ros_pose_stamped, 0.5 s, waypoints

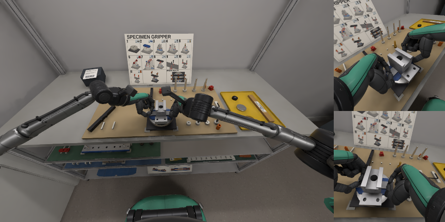R 479 -42 71, 14 43 -89, 95 -30 0, 0, tips 18 36 107, 19 55 109, 6 45 63, -10 43 56, -22 42 51. L 480 46 72, -19 -40 -90, -90 43 -1, 0, tips 20 -35 107, 19 -55 108, 7 -44 65, -10 -42 58, -22 -41 53. Base. Head -3 40. Camera 147 -4 455, 67 -4 -74, -5 -100 1
right_pose: {position: {x: 0.4792, y: -0.0424, z: 0.0713}, orientation: {x: -0.784, y: -0.575, z: -0.189, w: 0.136}}
right_gripper: {position: 0.0000}
right_thumb: {thumb_x: 0.0177, thumb_y: 0.0355, thumb_z: 0.1068}
right_index: {index_x: 0.0187, index_y: 0.0548, index_z: 0.1085}
right_middle: {middle_x: 0.0064, middle_y: 0.0446, middle_z: 0.0628}
right_ring: {ring_x: -0.0102, ring_y: 0.0433, ring_z: 0.0556}
right_little: {little_x: -0.0218, little_y: 0.0415, little_z: 0.0509}
left_pose: {position: {x: 0.4801, y: 0.0463, z: 0.0716}, orientation: {x: 0.518, y: -0.824, z: 0.124, w: 0.191}}
left_gripper: {position: 0.0000}
left_thumb: {thumb_x: 0.0197, thumb_y: -0.0355, thumb_z: 0.1071}
left_index: {index_x: 0.0187, index_y: -0.0549, index_z: 0.1075}
left_middle: {middle_x: 0.0067, middle_y: -0.0444, middle_z: 0.0655}
left_ring: {ring_x: -0.0097, ring_y: -0.0417, ring_z: 0.0583}
left_little: {little_x: -0.0218, little_y: -0.0407, little_z: 0.0530}
base: {forward: 0.0000, left: 0.0000, turn_left: 0.000}
head: {pan: -0.052, tilt: 0.696}

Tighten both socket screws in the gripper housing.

right_pose: {position: {x: 0.4795, y: -0.0417, z: 0.0690}, orientation: {x: -0.825, y: -0.515, z: -0.199, w: 0.122}}
right_thumb: {thumb_x: 0.0216, thumb_y: 0.0585, thumb_z: 0.0902}
right_index: {index_x: 0.0243, index_y: 0.0321, index_z: 0.0902}
right_middle: {middle_x: 0.0067, middle_y: 0.0443, middle_z: 0.0629}
right_ring: {ring_x: -0.0105, ring_y: 0.0428, ring_z: 0.0557}
right_little: {little_x: -0.0214, little_y: 0.0415, little_z: 0.0509}
left_pose: {position: {x: 0.4783, y: 0.0457, z: 0.0693}, orientation: {x: 0.455, y: -0.860, z: 0.112, w: 0.202}}
left_gripper: {position: 0.0001}
left_thumb: {thumb_x: 0.0209, thumb_y: -0.0590, thumb_z: 0.0901}
left_index: {index_x: 0.0238, index_y: -0.0333, index_z: 0.0916}
left_middle: {middle_x: 0.0067, middle_y: -0.0444, middle_z: 0.0637}
left_ring: {ring_x: -0.0106, ring_y: -0.0425, ring_z: 0.0564}
left_little: {little_x: -0.0213, little_y: -0.0417, little_z: 0.0513}
base: {forward: -0.0002, left: -0.0001, turn_left: 0.000}
